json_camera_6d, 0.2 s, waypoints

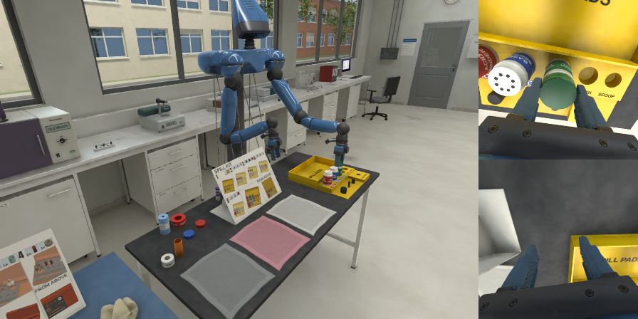R 237 -18 1734, 16 94 32, 53 -35 77, 62. L 636 22 1710, 4 92 39, 67 -31 67, 50. Base. Camera 832, -3 -92 -39
{"right": {"position": [0.237, -0.018, 1.734], "rotation": [-0.832, -0.050, 0.552, 0.532, -0.351, 0.770], "gripper": 0.062}, "left": {"position": [0.636, 0.022, 1.710], "rotation": [-0.740, -0.235, 0.630, 0.672, -0.310, 0.673], "gripper": 0.050}, "base": [0.000, 0.000, 0.000]}

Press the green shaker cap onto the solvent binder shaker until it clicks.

{"right": {"position": [0.240, -0.016, 1.732], "rotation": [-0.833, -0.054, 0.551, 0.532, -0.351, 0.770], "gripper": 0.062}, "left": {"position": [0.636, 0.037, 1.716], "rotation": [-0.740, -0.241, 0.628, 0.672, -0.309, 0.673], "gripper": 0.040}, "base": [0.000, 0.000, 0.000]}
